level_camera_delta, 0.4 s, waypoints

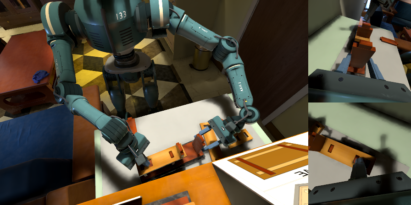R -70 568 115, 35 90 -25, -57 -1 -82, 0. L 156 589 195, -79 54 -29, -35 0 94, 49. Base. Camera 705, -6 82 57, 100 7 0

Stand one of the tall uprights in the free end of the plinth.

R499510500501500501500 L501506499500500500490
